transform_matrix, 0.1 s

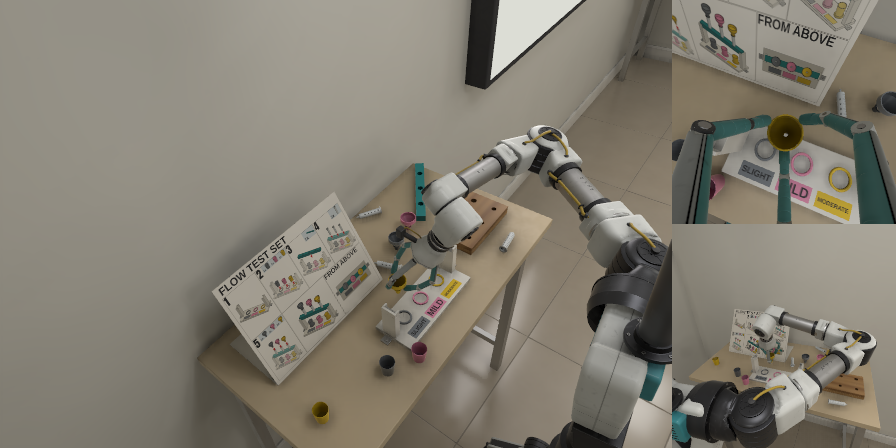R 538 -72 111, 48 13 -87, -20 -95 -25, 44, tips 0 -26 199, 25 15 199, -25 15 200. Base. Camera 107 629 1133, 47 -54 -69, -82 -57 -11
matrix: 0.851 -0.201 0.485 0.538 -0.295 -0.947 0.126 -0.072 0.434 -0.251 -0.865 0.111; gripper: 0.044; thumb: 0.000 -0.026 0.199; index: 0.025 0.015 0.199; middle: -0.025 0.015 0.200
base: 0.000 0.000 0.000

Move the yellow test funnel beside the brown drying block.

matrix: 0.841 -0.261 0.475 0.532 -0.345 -0.933 0.098 -0.098 0.417 -0.247 -0.875 0.174; gripper: 0.041; thumb: 0.000 -0.025 0.199; index: 0.024 0.014 0.199; middle: -0.024 0.014 0.199
